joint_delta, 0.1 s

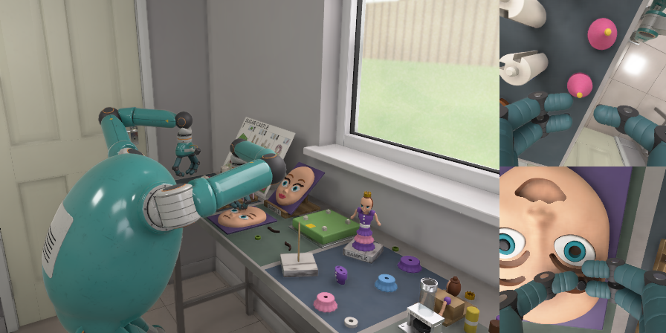R joints 122 24 -78 83 101 -91 -14, 442 93 28, -7 -4 -100, -16 99 -3, 5, tips 0 -13 130, 12 7 130, -12 10 131. L joints 90 118 -54 128 -66 87 -122, 350 379 96, -2 0 -100, -94 -35 1, 20, tips 0 19 130, 12 -18 131, -12 -18 131. Torso joints 386. Base. Camera -289 -1266 675, 48 83 -30, 86 -50 -1

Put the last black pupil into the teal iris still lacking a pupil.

R501500501500501499500498t500501500i500501500m500498499 L500500500500500500500499t500500500i500501500m500501500 B500500500
